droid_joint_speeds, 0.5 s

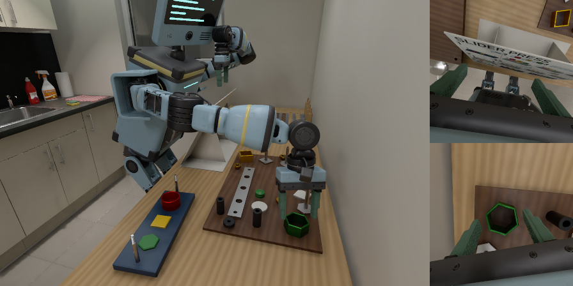R joints 115 42 -102 47 -94 80 -101, 641 -499 68, 6 -21 -98, -95 -31 1, 71. L joints 134 25 -67 123 123 -104 106, 289 76 312, 0 0 -100, 0 -100 0, 110. Torso joints 434. Base. Camera 583 -1018 478, -28 88 -39, 96 29 -3

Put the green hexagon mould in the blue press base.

[-0.09, -0.02, 0.00, -0.03, 0.00, -0.09, 0.01, 0.36, 0.00, 0.00, 0.00, 0.00, 0.00, 0.00, 0.00, 0.00, 0.000, 0.000, 0.000, 0.000]
